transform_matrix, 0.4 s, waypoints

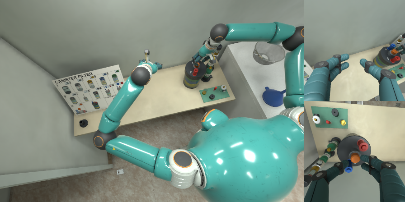R 499 -109 262, 14 6 -99, 4 100 6, 28, tips 0 -22 144, 12 22 146, -12 24 146. L 522 179 367, 65 -36 -67, -49 -87 0, 25, tips 0 22 145, 12 -20 146, -12 -20 147. Base. Camera 73 285 988, 38 -5 -93, -33 -94 -8
right matrix: -0.990 0.040 0.135 0.499 0.048 0.997 0.056 -0.109 -0.133 0.062 -0.989 0.262; gripper: 0.028; thumb: 0.000 -0.022 0.144; index: 0.012 0.022 0.146; middle: -0.012 0.024 0.146
left matrix: 0.584 -0.488 0.649 0.522 -0.329 -0.873 -0.360 0.179 0.742 -0.003 -0.670 0.367; gripper: 0.025; thumb: 0.000 0.022 0.145; index: 0.012 -0.020 0.146; middle: -0.012 -0.020 0.147
base: 0.000 0.000 0.000

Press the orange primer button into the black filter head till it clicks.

right matrix: -0.922 -0.152 0.356 0.443 -0.122 0.987 0.104 -0.124 -0.367 0.052 -0.929 0.296; gripper: 0.033; thumb: 0.000 -0.026 0.145; index: 0.012 0.024 0.146; middle: -0.012 0.025 0.146
left matrix: 0.584 -0.487 0.649 0.522 -0.329 -0.873 -0.360 0.178 0.742 -0.003 -0.670 0.367; thumb: 0.000 0.021 0.146; index: 0.012 -0.021 0.146
